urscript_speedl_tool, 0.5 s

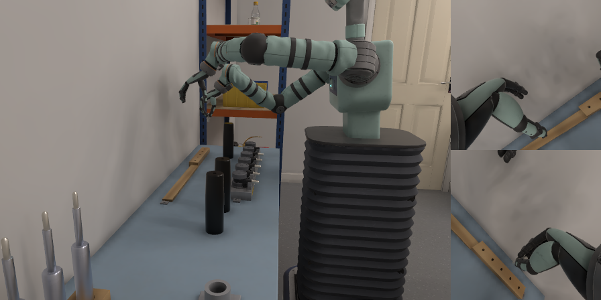R -73 239 1524, -1 100 0, -100 -1 9, 3, tips 13 30 104, 17 44 104, 3 46 106. L -118 159 1370, 0 100 0, 100 0 -3, 70, tips 13 2 105, 18 -80 105, 4 -81 106. Base. Camera 451, 0 25 97, 100 -1 0

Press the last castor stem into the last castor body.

speedl(in_tool([-0.076, -0.230, 0.016, -0.02, 0.00, -0.37]), a=5) # right
rq_move(255) # right
set_thumb([0.000, 0.000, 0.000]) # right
set_index([0.000, -0.002, 0.002]) # right
set_middle([0.000, 0.000, 0.000]) # right
speedl(in_tool([0.001, 0.001, -0.001, 0.00, 0.00, 0.00]), a=5) # left
rq_move(33) # left
set_thumb([0.000, 0.000, 0.000]) # left
set_index([0.000, 0.000, 0.000]) # left
set_middle([0.000, 0.000, 0.000]) # left
set_base([0.000, 0.000, 0.000])
